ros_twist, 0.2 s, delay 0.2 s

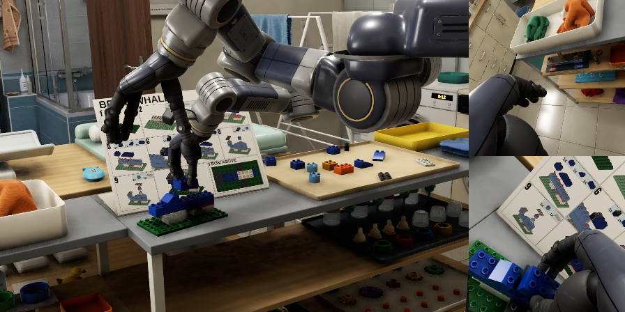R 556 -44 100, 0 0 -100, 88 -48 0, 26, tips 15 26 124, 24 67 125, 7 67 125, -10 43 56, -22 42 51. L 400 333 292, 0 0 -100, -100 0 0, 96, tips 15 12 123, 21 -106 124, 4 -106 125, -13 -107 122, -28 -104 102. Base. Camera -71 1100 487, 39 -89 -25, -92 -39 -3

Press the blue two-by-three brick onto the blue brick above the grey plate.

right_twist: {linear: {x: 0.009, y: 0.002, z: -0.062}, angular: {x: 0.00, y: 0.01, z: 0.04}}
right_gripper: {position: 0.011}
right_thumb: {thumb_x: 0.000, thumb_y: -0.005, thumb_z: 0.003}
right_index: {index_x: -0.003, index_y: 0.005, index_z: 0.000}
right_middle: {middle_x: 0.000, middle_y: 0.000, middle_z: 0.000}
right_ring: {ring_x: 0.000, ring_y: 0.000, ring_z: 0.000}
right_little: {little_x: 0.000, little_y: 0.000, little_z: 0.000}
left_twist: {linear: {x: 0.000, y: 0.000, z: 0.000}, angular: {x: 0.00, y: 0.00, z: 0.00}}
left_gripper: {position: 0.096}
left_thumb: {thumb_x: 0.000, thumb_y: 0.000, thumb_z: 0.000}
left_index: {index_x: 0.000, index_y: 0.000, index_z: 0.000}
left_middle: {middle_x: 0.000, middle_y: 0.000, middle_z: 0.000}
left_ring: {ring_x: 0.000, ring_y: 0.000, ring_z: 0.000}
left_little: {little_x: 0.000, little_y: 0.000, little_z: 0.000}
cmd_vel: {linear: {x: 0.000, y: 0.000}, angular: {z: 0.00}}
